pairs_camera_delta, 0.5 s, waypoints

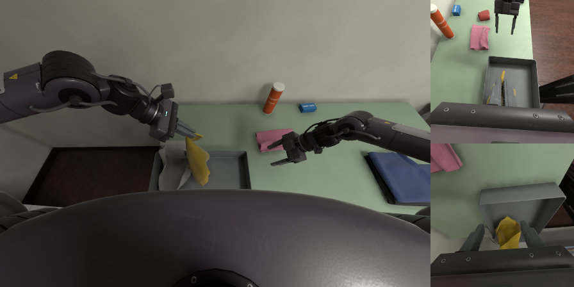R 248 52 623, -57 39 72, 1 88 -47, 70. L -77 -32 458, 65 35 68, 1 88 -47, 3. Base. Head 0 62. Camera 805, 0 -47 -88

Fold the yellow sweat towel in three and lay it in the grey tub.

R: position x=-13 y=-3 z=-2 rotation rx=+0.0 ry=-6.3 rz=+3.3 grip=+20 | L: position x=+0 y=+0 z=+0 rotation rx=-0.3 ry=-0.4 rz=+0.2 grip=-3 | base forward=+0 left=+0 turn_left=+0.0
